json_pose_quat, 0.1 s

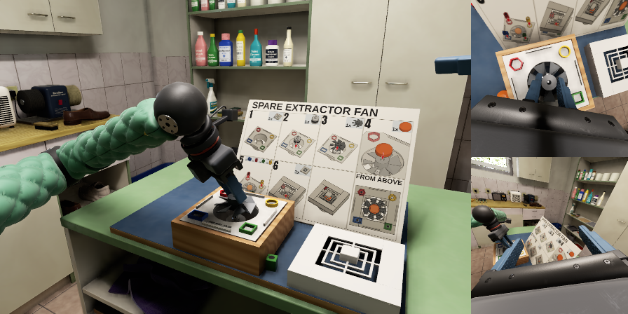R 692 -211 1265, 35 93 -7, 88 -30 37, 110. L 585 120 997, 47 -16 -87, -33 -94 -1, 29. Camera 134 -225 1263, 76 57 -32, 60 -80 -2
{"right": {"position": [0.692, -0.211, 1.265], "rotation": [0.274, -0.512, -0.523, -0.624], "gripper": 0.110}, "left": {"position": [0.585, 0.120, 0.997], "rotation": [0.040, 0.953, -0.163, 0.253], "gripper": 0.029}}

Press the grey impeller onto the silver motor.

{"left": {"position": [0.585, 0.121, 0.990], "rotation": [0.041, 0.953, -0.164, 0.253], "gripper": 0.001}}
